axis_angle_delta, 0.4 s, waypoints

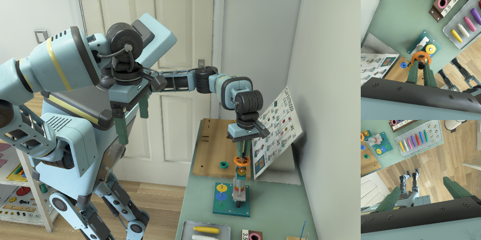R 328 -281 509, 0 0 -100, 0 -100 0, 110. L 574 39 238, -1 0 -100, -81 -58 0, 15. Base. Camera 633 -846 904, -27 81 -52, 95 30 -2

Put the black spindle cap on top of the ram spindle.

right position: 0.0 0.0 0.0
left position: 0.0 0.0 -1.1; gripper: 0.0
base: 0.0 0.0 0.0
